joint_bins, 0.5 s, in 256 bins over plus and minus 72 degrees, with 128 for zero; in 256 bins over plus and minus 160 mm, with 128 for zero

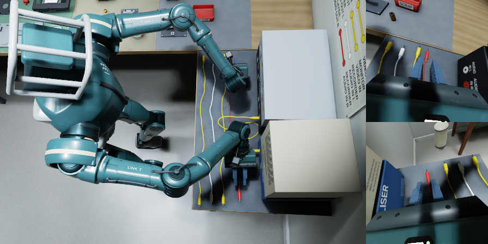R joints 85 11 -113 60 -116 104 138, 565 -237 49, 5 -76 -65, -100 -6 0, 23. L joints 87 16 -116 67 69 -105 -35, 536 262 50, -3 76 -64, 100 4 0, 23. Torso joints 413. Base. Camera 482 -385 1239, -11 30 -95, 99 4 -10

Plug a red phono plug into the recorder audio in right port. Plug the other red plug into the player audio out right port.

125 134 125 129 125 121 127 52 125 133 125 130 123 135 127 52 128 128 128 128
